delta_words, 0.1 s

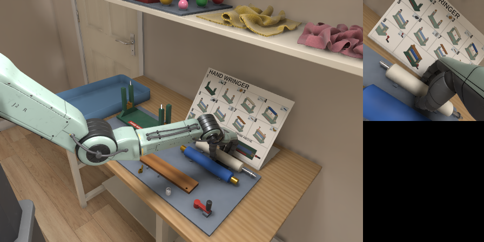R 197 676 780, 8 99 9, 66 -13 74, 39, tips 19 22 149, 27 81 150, 5 81 150, -16 82 145. Base. Camera 713, 3 56 83, 100 -6 0

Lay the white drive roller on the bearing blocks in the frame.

R left 1 near 1 close 17t501520496i500491497m500496498r500494500 B500500500
